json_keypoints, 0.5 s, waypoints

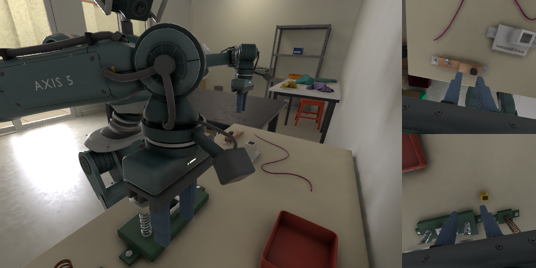R 515 -338 136, 0 -1 -100, -1 -100 1, 40. L 372 242 141, 1 0 -100, -1 -100 0, 26. Base. Camera 647 -491 356, -49 78 -40, 84 54 3
{"right": {"points": [515.2, -337.2, 255.5, 514.9, -308.2, 135.2, 514.5, -368.5, 135.8]}, "left": {"points": [371.2, 242.5, 261.3, 372.2, 219.1, 141.4, 372.7, 265.3, 141.3]}, "base": [0.0, 0.0, 0.000]}

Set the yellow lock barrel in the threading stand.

{"right": {"points": [512.0, -349.5, 238.6, 512.7, -320.6, 118.3, 510.3, -380.7, 118.9]}, "left": {"points": [367.3, 259.4, 241.7, 367.8, 236.0, 121.8, 368.2, 282.1, 121.6]}}
